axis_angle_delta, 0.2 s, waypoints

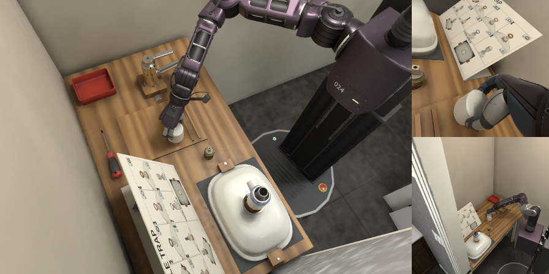R 527 -305 88, 1 0 -100, 94 35 0, 51, tips 12 5 105, 20 68 105, 5 68 105, -8 35 48, -18 35 43. Camera 791 102 1021, -32 -31 -90, -77 63 6

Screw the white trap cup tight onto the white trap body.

position: -0.1 1.0 1.3; rotation: 0.10 0.04 0.99 0.5; gripper: 3.6; thumb: 0.1 2.3 -0.3; index: -0.1 -1.0 -0.1; middle: 0.0 -1.2 -0.3; ring: 0.0 0.1 -0.1; little: 0.1 -0.1 0.0
